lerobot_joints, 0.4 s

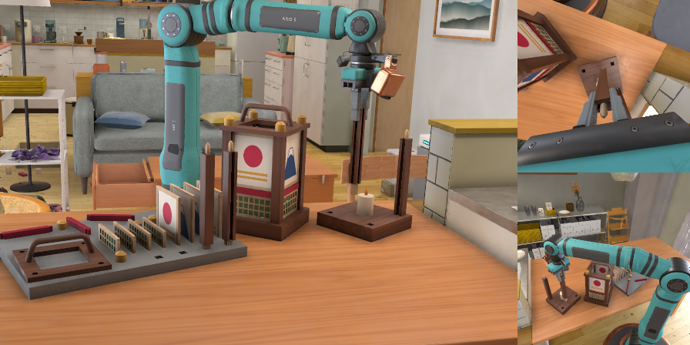R joints -34 -6 99 -1 87 18, 502 298 278, 1 0 -100, -28 96 -1, 22. Camera 1846 -696 519, -86 45 -24, 46 89 3
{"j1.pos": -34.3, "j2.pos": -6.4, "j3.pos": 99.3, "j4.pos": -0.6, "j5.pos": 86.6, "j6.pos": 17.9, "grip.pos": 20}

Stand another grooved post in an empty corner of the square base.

{"j1.pos": -38.2, "j2.pos": -5.7, "j3.pos": 101.5, "j4.pos": -0.2, "j5.pos": 83.9, "j6.pos": 21.0, "grip.pos": 0}
